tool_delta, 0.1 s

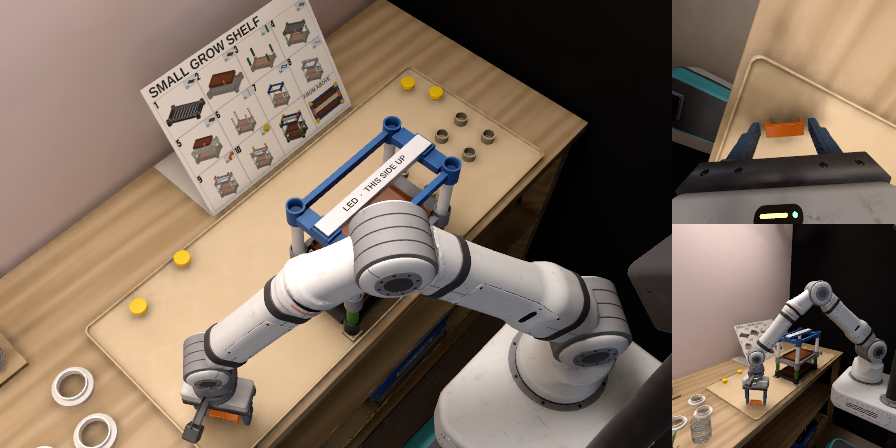R -186 1261 446, 0 100 0, -98 0 21, 68. Base. Camera 1286, 0 83 55, 100 0 0

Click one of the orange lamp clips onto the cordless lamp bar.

R500500500500500500469
